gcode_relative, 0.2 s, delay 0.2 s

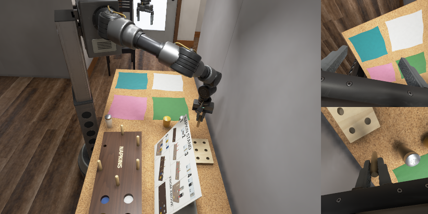R 494 -502 140, 0 0 -100, -82 58 0, 15. L 421 290 447, 0 0 -100, 57 -82 -1, 110. Base. Camera -81 -1175 934, 32 69 -65, 92 -37 6

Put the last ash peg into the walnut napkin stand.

T1 G91 G1 X-21.0 Y22.3 Z9.9 A0.0 B0.0 C0.0 S0.0
